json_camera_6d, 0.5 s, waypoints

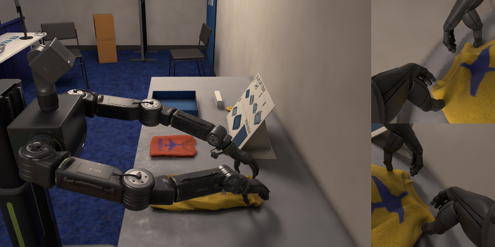R 249 272 1167, 22 81 55, 87 -42 27, 44, tips 13 11 105, 18 68 105, 3 68 105, -10 68 102, -23 69 92. L 245 209 1288, 23 91 36, -89 4 46, 44, tips 13 -11 104, 17 -68 105, 4 -68 105, -10 -68 102, -23 -69 92. Base. Camera 808, 1 -89 -46
{"right": {"position": [0.249, 0.272, 1.167], "rotation": [-0.447, -0.415, 0.792, 0.867, -0.419, 0.269], "gripper": 0.044, "thumb": [0.013, 0.011, 0.105], "index": [0.018, 0.068, 0.105], "middle": [0.003, 0.068, 0.105], "ring": [-0.010, 0.068, 0.102], "little": [-0.023, 0.069, 0.092]}, "left": {"position": [0.245, 0.209, 1.288], "rotation": [-0.397, 0.421, -0.816, -0.889, 0.044, 0.456], "gripper": 0.044, "thumb": [0.013, -0.011, 0.104], "index": [0.017, -0.068, 0.105], "middle": [0.004, -0.068, 0.105], "ring": [-0.010, -0.068, 0.102], "little": [-0.023, -0.069, 0.092]}, "base": [0.000, 0.000, 0.000]}

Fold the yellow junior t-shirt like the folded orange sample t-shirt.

{"right": {"position": [0.234, 0.237, 1.143], "rotation": [-0.470, -0.405, 0.784, 0.859, -0.415, 0.300], "gripper": 0.044, "thumb": [0.013, 0.011, 0.104], "index": [0.018, 0.068, 0.105], "middle": [0.003, 0.067, 0.105], "ring": [-0.011, 0.067, 0.102], "little": [-0.023, 0.069, 0.092]}, "left": {"position": [0.239, 0.173, 1.271], "rotation": [-0.428, 0.414, -0.803, -0.880, 0.011, 0.475], "gripper": 0.044, "thumb": [0.013, -0.011, 0.104], "index": [0.017, -0.068, 0.105], "middle": [0.004, -0.068, 0.105], "ring": [-0.010, -0.068, 0.102], "little": [-0.023, -0.069, 0.092]}, "base": [0.000, 0.000, 0.000]}
